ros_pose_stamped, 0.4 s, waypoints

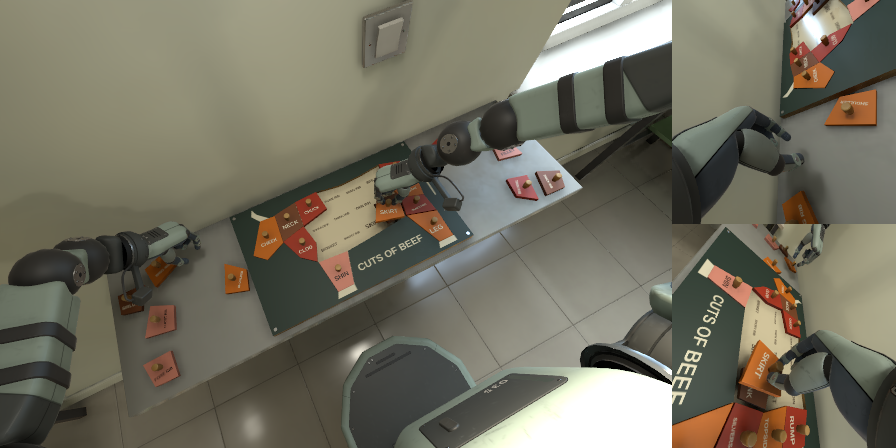R 482 -99 70, 0 0 -100, 51 86 0, 2, tips 13 28 104, 13 51 105, 5 36 60, -9 34 53. L 566 321 67, -2 1 -100, -54 84 2, 13, tips 13 -21 105, 13 -57 106, 5 -36 62, -8 -34 55. Base. Camera 231 108 649, 40 -13 -91, -44 -90 -6
right_pose: {position: {x: 0.4819, y: -0.0990, z: 0.0698}, orientation: {x: -0.266, y: -0.964, z: 0.001, w: 0.002}}
right_gripper: {position: 0.0025}
right_thumb: {thumb_x: 0.0129, thumb_y: 0.0284, thumb_z: 0.1042}
right_index: {index_x: 0.0130, index_y: 0.0505, index_z: 0.1054}
right_middle: {middle_x: 0.0052, middle_y: 0.0364, middle_z: 0.0598}
right_ring: {ring_x: -0.0087, ring_y: 0.0339, ring_z: 0.0535}
left_pose: {position: {x: 0.5665, y: 0.3213, z: 0.0671}, orientation: {x: 0.281, y: -0.960, z: -0.006, w: 0.008}}
left_gripper: {position: 0.0133}
left_thumb: {thumb_x: 0.0125, thumb_y: -0.0209, thumb_z: 0.1048}
left_index: {index_x: 0.0125, index_y: -0.0573, index_z: 0.1057}
left_middle: {middle_x: 0.0051, middle_y: -0.0363, middle_z: 0.0619}
left_ring: {ring_x: -0.0082, ring_y: -0.0336, ring_z: 0.0551}
base: {forward: 0.0000, left: 0.0000, turn_left: 0.000}

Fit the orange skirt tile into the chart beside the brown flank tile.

right_pose: {position: {x: 0.4831, y: -0.0579, z: 0.0594}, orientation: {x: -0.112, y: -0.994, z: -0.001, w: 0.003}}
right_gripper: {position: 0.0002}
right_thumb: {thumb_x: 0.0125, thumb_y: 0.0303, thumb_z: 0.1039}
right_index: {index_x: 0.0134, index_y: 0.0477, index_z: 0.1054}
right_middle: {middle_x: 0.0052, middle_y: 0.0363, middle_z: 0.0596}
right_ring: {ring_x: -0.0087, ring_y: 0.0339, ring_z: 0.0539}
left_pose: {position: {x: 0.5589, y: 0.4230, z: 0.0671}, orientation: {x: 0.312, y: -0.950, z: -0.003, w: 0.005}}
left_thumb: {thumb_x: 0.0125, thumb_y: -0.0207, thumb_z: 0.1048}
left_index: {index_x: 0.0124, index_y: -0.0575, index_z: 0.1056}
left_middle: {middle_x: 0.0051, middle_y: -0.0363, middle_z: 0.0614}
left_ring: {ring_x: -0.0082, ring_y: -0.0336, ring_z: 0.0552}
base: {forward: -0.0001, left: 0.0001, turn_left: 0.000}
